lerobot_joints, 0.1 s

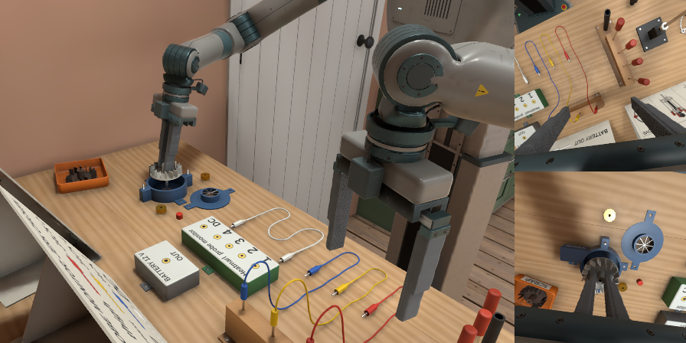R joints 44 37 -59 92 49 -80 29, 646 -245 885, 20 6 -98, -27 96 0, 16. L joints 50 57 -48 100 70 -99 33, 578 427 1037, 0 0 -100, 0 100 0, 128. Torso joints 887. Base. Camera 915 746 1396, -42 -78 -46, -89 45 5
{"right_j1.pos": 44.2, "right_j2.pos": 37.1, "right_j3.pos": -58.9, "right_j4.pos": 91.6, "right_j5.pos": 49.2, "right_j6.pos": -79.6, "right_j7.pos": 29.4, "right_grip.pos": 13, "left_j1.pos": 49.7, "left_j2.pos": 56.9, "left_j3.pos": -48.2, "left_j4.pos": 99.5, "left_j5.pos": 70.4, "left_j6.pos": -99.2, "left_j7.pos": 33.2, "left_grip.pos": 100, "t1.pos": 886.8, "forward.pos": 0.0, "left.pos": 0.0, "turn_left.pos": 0.0}

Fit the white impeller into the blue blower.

{"right_j1.pos": 43.6, "right_j2.pos": 36.9, "right_j3.pos": -59.1, "right_j4.pos": 90.5, "right_j5.pos": 48.7, "right_j6.pos": -78.5, "right_j7.pos": 28.9, "right_grip.pos": 0, "left_j1.pos": 49.7, "left_j2.pos": 56.8, "left_j3.pos": -48.2, "left_j4.pos": 99.5, "left_j5.pos": 70.4, "left_j6.pos": -99.2, "left_j7.pos": 33.3, "left_grip.pos": 100, "t1.pos": 886.8, "forward.pos": 0.0, "left.pos": 0.0, "turn_left.pos": 0.0}
